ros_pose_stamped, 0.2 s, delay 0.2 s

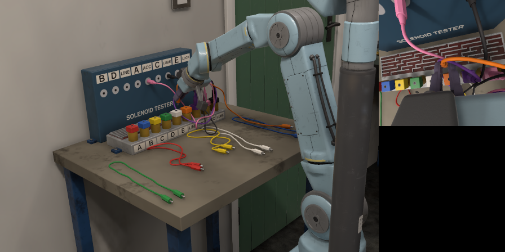R 631 -60 108, 70 1 -72, 1 -100 -1, 11. Camera -374 836 504, 69 -64 -34, -70 -72 -5
pose: {position: {x: 0.6307, y: -0.0604, z: 0.1084}, orientation: {x: -0.926, y: -0.002, z: -0.377, w: 0.007}}
gripper: {position: 0.0110}

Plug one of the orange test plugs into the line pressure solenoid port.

pose: {position: {x: 0.6044, y: -0.0629, z: 0.1112}, orientation: {x: -0.926, y: -0.002, z: -0.378, w: 0.007}}
gripper: {position: 0.0000}
